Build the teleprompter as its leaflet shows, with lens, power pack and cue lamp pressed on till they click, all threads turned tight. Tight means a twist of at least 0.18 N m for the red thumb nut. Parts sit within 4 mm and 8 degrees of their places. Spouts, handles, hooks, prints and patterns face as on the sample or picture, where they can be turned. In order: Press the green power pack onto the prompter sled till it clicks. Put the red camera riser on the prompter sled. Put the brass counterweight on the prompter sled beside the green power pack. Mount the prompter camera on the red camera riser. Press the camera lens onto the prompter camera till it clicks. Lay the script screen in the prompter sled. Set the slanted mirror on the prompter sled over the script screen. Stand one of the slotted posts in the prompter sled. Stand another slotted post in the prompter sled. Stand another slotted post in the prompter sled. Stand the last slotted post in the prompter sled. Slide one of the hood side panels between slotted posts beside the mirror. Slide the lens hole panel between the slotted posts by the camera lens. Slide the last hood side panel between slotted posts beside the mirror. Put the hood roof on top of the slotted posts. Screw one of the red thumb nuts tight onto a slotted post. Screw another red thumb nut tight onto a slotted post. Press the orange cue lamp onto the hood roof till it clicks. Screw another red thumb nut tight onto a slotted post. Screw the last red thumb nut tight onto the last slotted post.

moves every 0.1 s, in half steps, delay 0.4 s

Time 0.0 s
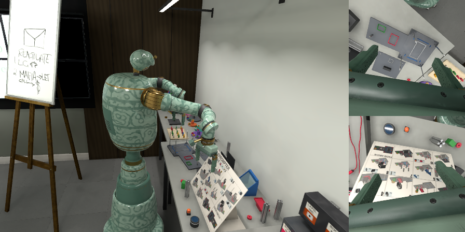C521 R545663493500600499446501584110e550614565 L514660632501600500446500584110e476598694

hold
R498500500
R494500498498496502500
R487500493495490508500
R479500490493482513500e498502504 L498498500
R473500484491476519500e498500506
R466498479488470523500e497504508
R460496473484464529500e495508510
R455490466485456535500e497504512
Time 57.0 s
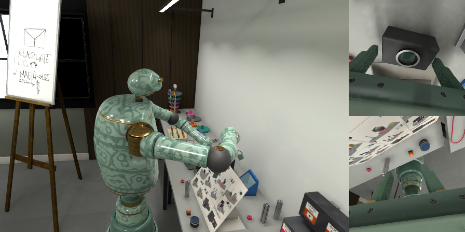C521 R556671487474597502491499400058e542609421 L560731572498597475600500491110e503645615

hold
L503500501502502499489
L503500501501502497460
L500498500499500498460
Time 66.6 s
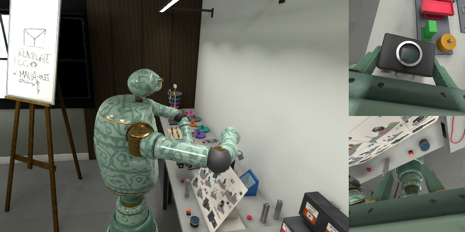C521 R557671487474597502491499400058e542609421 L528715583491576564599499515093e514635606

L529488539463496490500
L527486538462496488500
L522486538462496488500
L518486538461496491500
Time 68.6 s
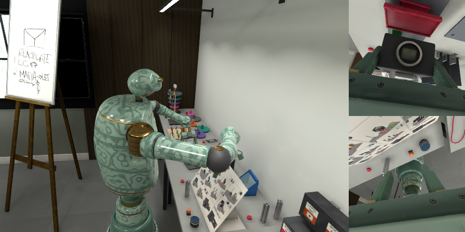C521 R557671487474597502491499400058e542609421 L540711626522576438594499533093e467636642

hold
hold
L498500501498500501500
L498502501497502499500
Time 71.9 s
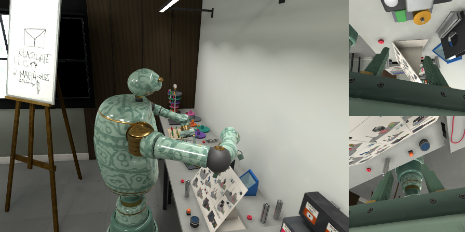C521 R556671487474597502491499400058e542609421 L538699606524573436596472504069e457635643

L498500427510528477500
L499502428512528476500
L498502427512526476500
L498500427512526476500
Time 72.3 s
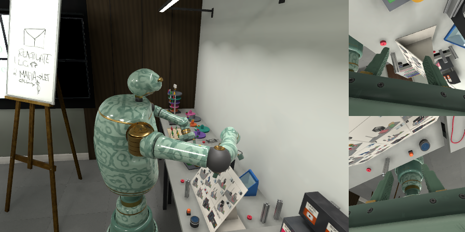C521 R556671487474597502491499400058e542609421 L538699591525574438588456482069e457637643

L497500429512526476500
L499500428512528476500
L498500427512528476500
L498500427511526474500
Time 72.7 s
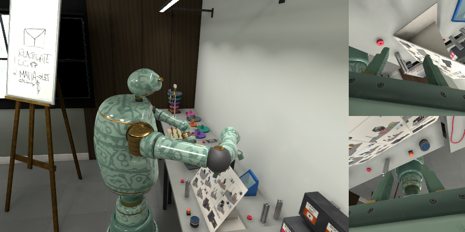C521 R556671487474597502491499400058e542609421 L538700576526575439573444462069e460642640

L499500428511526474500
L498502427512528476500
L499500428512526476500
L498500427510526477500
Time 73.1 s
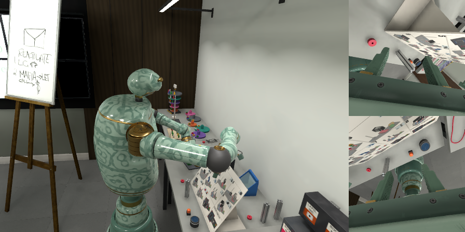C521 R556671487474597502491499400058e542609421 L538700560527576441553437443069e465648636

L499500428512526476500
L499502428512528476500
L498500427512528476500
L498500427512526476500
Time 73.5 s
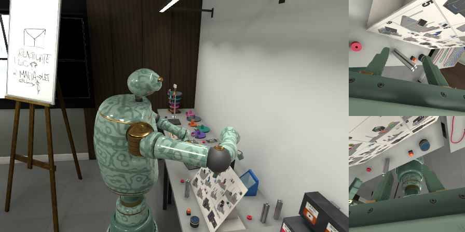C521 R556671487474597502491499400058e542609421 L538700545529576442528435429069e471656629

L498500427511526474500
L498502427511528474500
L497504429512528476500
L499508428512526476500e523524445
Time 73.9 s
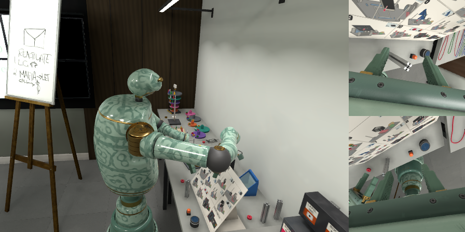C521 R556671487474597502491499400058e542609421 L538701530531576443502439421069e478662620

L499516428510526477500
L496522428510526477500
L496524428512526476500
L498524427511528474500
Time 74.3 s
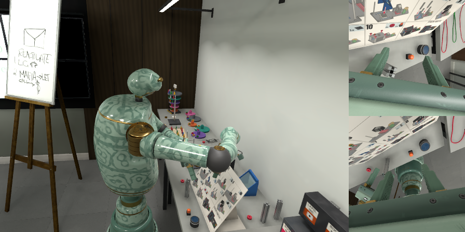C521 R556671487474597502491499400058e542609421 L537701514534575443475449418069e485667609

L498526427511528474500
L499526428512526476500
L497526429512526476500e515506438
L497526429512528476500e513504439
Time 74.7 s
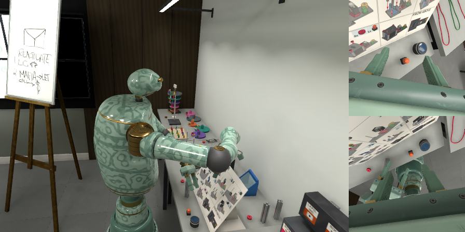C521 R556671487474597502491499400058e542609421 L537706499535574442451462421069e489671597

L498526431510526477500e514500441
L498524436509524477500
L497526447507520483500
L499532464505514488500
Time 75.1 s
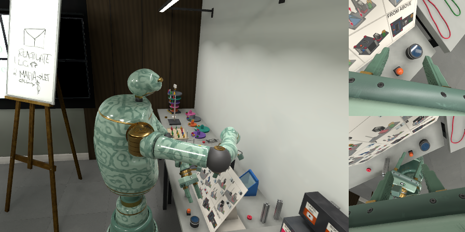C521 R556671487474597502491499400058e542609421 L537711483537572442431480431069e494672584

L499528480503508494500
hold
hold
hold
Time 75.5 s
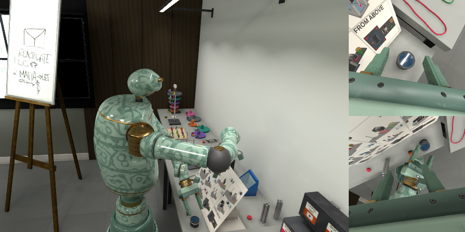C521 R556671487474597502491499400058e542609421 L537718469538571440417498445069e497671570

L500500500
L500502500
L500514500
L498528501501498497500
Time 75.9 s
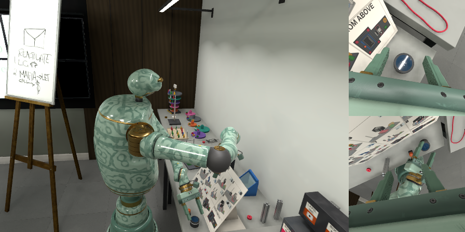C521 R556671487474597502491499400058e542609421 L537721467538571440416500447069e497671569

L498538501
L500542500
L500538500
L498528501
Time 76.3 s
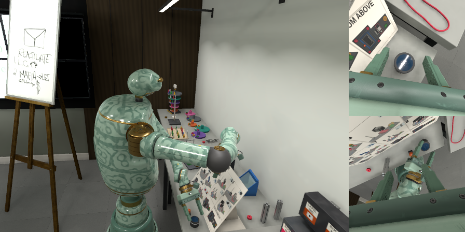C521 R556671487474597502491499400058e542609421 L537723467538571440416500446069e497671569

L498514501
hold
hold
hold
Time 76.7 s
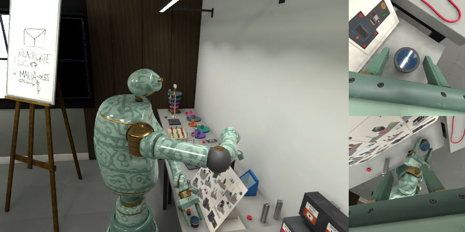C521 R556671487474597502491499400058e542609421 L537731467539570441416501446069e494673566

L500498500500500500484
L501496502501500502460
L501496502501500502460
L500498500500500500490
L499500498500500500490
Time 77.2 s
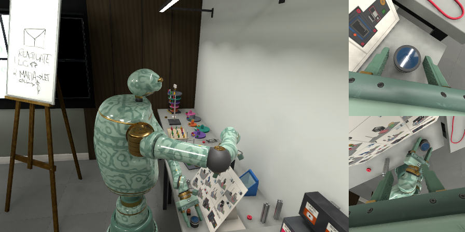C521 R556671487474597502491499400058e542609421 L537733467539570441416501446069e494673566

L499496498500500500490
L498478501
L498458505498498501500
L497440515497492506500
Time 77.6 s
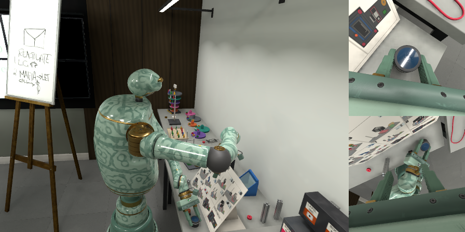C521 R556671487474597502491499400058e542609421 L537732467538571441416500446045e494673566

L493432526492486511500e493504538
L492440536489480517500
L489450544486474521500
L488456547484472522500
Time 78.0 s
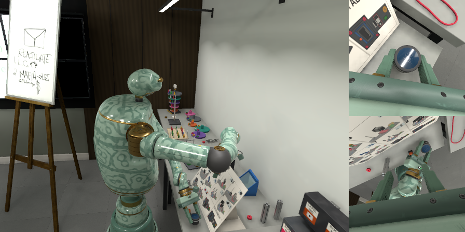C521 R556671487474597502491499400058e542609421 L537726468539571441417499445045e495673567

L488458547484472522500
L488458547484472522500
L488458547487472523500
L489458548487470523500e467512531
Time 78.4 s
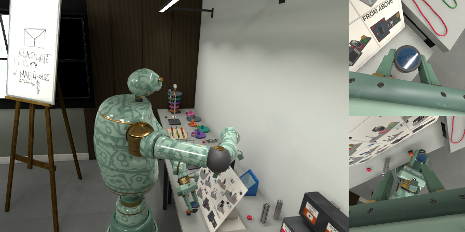C521 R556671487474597502491499400058e542609421 L535713477539571441430482431045e491675579

L488458547485470523500e465512527
L488458547484472522500
L488458547486472521500
L489462544488474520500
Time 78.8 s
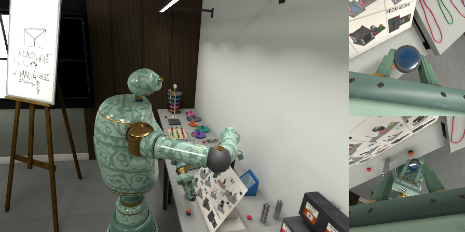C521 R556671487474597502491499400058e542609421 L533705486540571441446466423045e487676585

L489466540488476520500
L491474530489482514500
L495480521494488510500
L497490511497494506500
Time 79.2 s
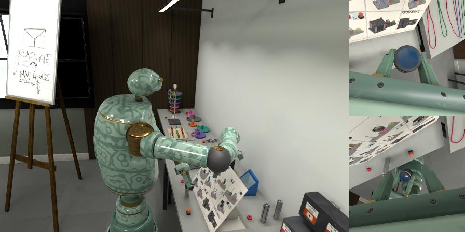C521 R556671487474597502491499400058e542609421 L530695497541571442472449418045e479678592

hold
hold
hold
hold
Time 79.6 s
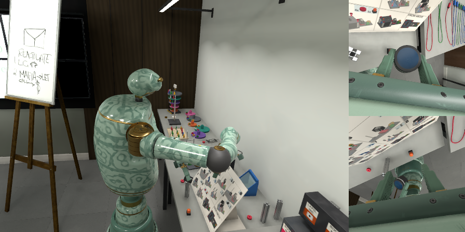C521 R556671487474597502491499400058e542609421 L529691502540571442484443419045e477678595

L500498500 B500501500
B501507496
B502519489
B504533481
B505544475
B506552471
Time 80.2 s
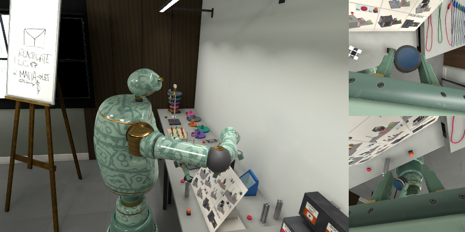C521 R556671487474597502491499400058e542609421 L529691502540571442484443419045e478678596

B507556469
B507555468
B506550471
B505543476
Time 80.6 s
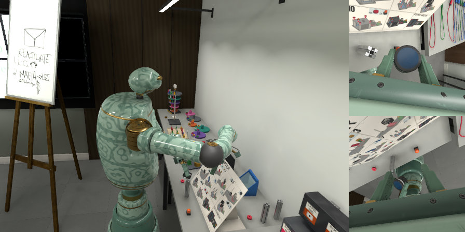C521 R554671496474597503485499401058e537609428 L527691512537571440480443420045e481678606

B504532482
B502518489
B500508495
L498500494 B499510495
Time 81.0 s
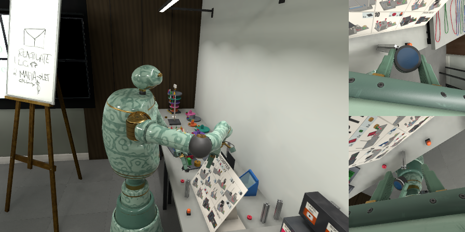C521 R552671509475597505476499403058e529609444 L527691528531571437473443423045e489678625

B499521489
B498533482
B497542476
B497549472
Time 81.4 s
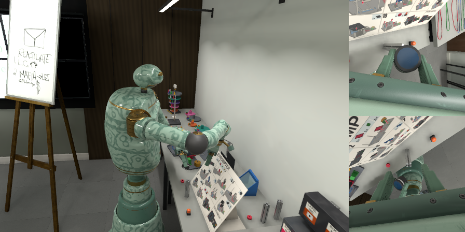C521 R552671513475597506474499404058e526609450 L527691532529571436470443423045e493678633

B498552471
B498552471
B497548473
B497541476
